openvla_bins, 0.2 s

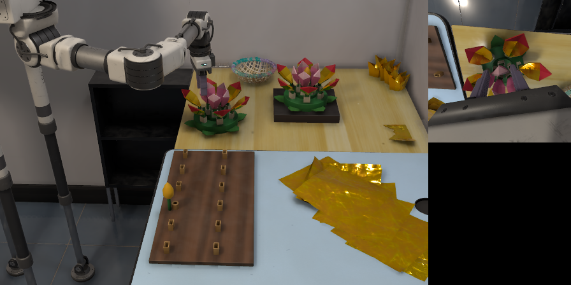R -39 -177 1796, 4 85 53, -23 -51 83, 45. Base. Camera 942, -3 -84 -54

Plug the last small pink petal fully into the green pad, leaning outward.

127 119 122 129 127 129 104 128 128 128
